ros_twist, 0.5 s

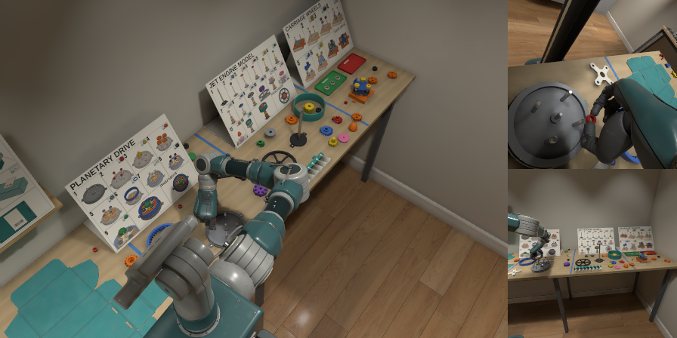R 365 -387 64, 0 1 -100, -50 87 1, 4, tips 18 32 107, 19 58 108, 6 44 64, -10 42 57, -22 41 52. Base. Camera -192 163 1351, 35 -50 -79, -82 -57 0

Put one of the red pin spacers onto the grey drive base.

twist: {linear: {x: -0.001, y: 0.001, z: -0.012}, angular: {x: 0.00, y: 0.00, z: 0.00}}
gripper: {position: 0.000}
thumb: {thumb_x: 0.000, thumb_y: 0.000, thumb_z: 0.000}
index: {index_x: 0.000, index_y: 0.000, index_z: 0.000}
middle: {middle_x: 0.000, middle_y: 0.000, middle_z: 0.000}
ring: {ring_x: 0.000, ring_y: 0.000, ring_z: 0.000}
little: {little_x: 0.000, little_y: 0.000, little_z: 0.000}
cmd_vel: {linear: {x: 0.000, y: 0.000}, angular: {z: 0.000}}
